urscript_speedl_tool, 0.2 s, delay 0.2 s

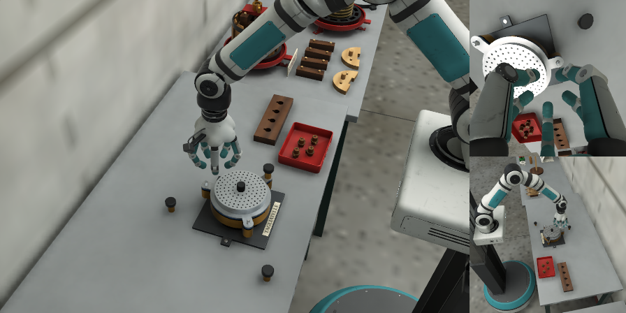R -36 847 865, 0 100 0, -1 0 100, 48, tips 0 -32 147, 30 -10 147, 18 26 147, -19 26 146, -30 -10 146. Base. Camera 1010, 1 69 72, 100 -2 0

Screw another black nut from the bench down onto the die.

speedl(in_tool([0.157, 0.035, 0.009, 0.02, 0.02, -1.83]), a=5)
rq_move(177)
set_thumb([0.000, 0.000, 0.000])
set_index([0.000, 0.000, 0.000])
set_middle([0.000, 0.000, 0.000])
set_ring([0.000, 0.000, 0.000])
set_little([0.000, 0.000, 0.000])
set_base([0.000, 0.000, 0.00])
